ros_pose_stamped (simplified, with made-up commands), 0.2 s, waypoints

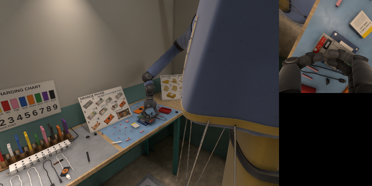R 443 -466 39, 0 0 -100, 100 2 0, 9, tips 0 -17 159, 15 15 160, -15 15 160. Base. Camera 155 648 676, 30 -89 -33, -95 -30 -5
pose: {position: {x: 0.4428, y: -0.4665, z: 0.0393}, orientation: {x: -0.699, y: -0.715, z: -0.001, w: 0.000}}
gripper: {position: 0.0091}
thumb: {thumb_x: 0.0000, thumb_y: -0.0166, thumb_z: 0.1591}
index: {index_x: 0.0152, index_y: 0.0152, index_z: 0.1602}
middle: {middle_x: -0.0152, middle_y: 0.0150, middle_z: 0.1601}
base: {forward: 0.0000, left: 0.0000, turn_left: 0.000}

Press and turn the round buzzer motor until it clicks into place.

pose: {position: {x: 0.4414, y: -0.4659, z: 0.0265}, orientation: {x: -0.702, y: -0.712, z: 0.000, w: 0.000}}
gripper: {position: 0.0094}
thumb: {thumb_x: 0.0000, thumb_y: -0.0161, thumb_z: 0.1591}
index: {index_x: 0.0152, index_y: 0.0153, index_z: 0.1602}
middle: {middle_x: -0.0152, middle_y: 0.0143, middle_z: 0.1603}
